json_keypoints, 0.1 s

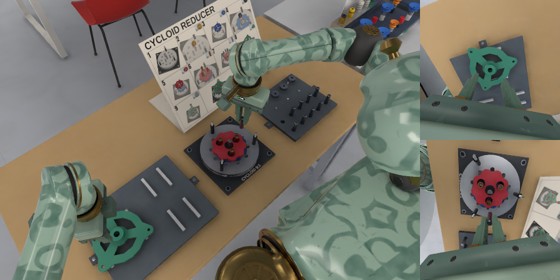R 462 4 124, 0 -1 -100, 84 54 -1, 11. L 357 430 116, 1 1 -100, 96 -29 0, 50. Base. Camera 66 308 754, 50 -25 -83, -48 -88 -2
{"right": {"points": [462.3, 4.9, 243.8, 449.2, -4.2, 123.9, 475.0, 12.4, 123.7]}, "left": {"points": [356.4, 429.1, 236.3, 390.6, 419.4, 116.5, 323.6, 440.1, 116.2]}, "base": [0.0, 0.0, 0.000]}

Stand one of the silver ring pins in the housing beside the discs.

{"right": {"points": [465.3, 57.1, 247.3, 453.6, 49.7, 127.3, 477.2, 64.8, 127.3]}, "left": {"points": [356.2, 429.1, 236.3, 390.5, 419.3, 116.5, 323.5, 439.9, 116.1]}, "base": [0.1, 0.3, 0.000]}
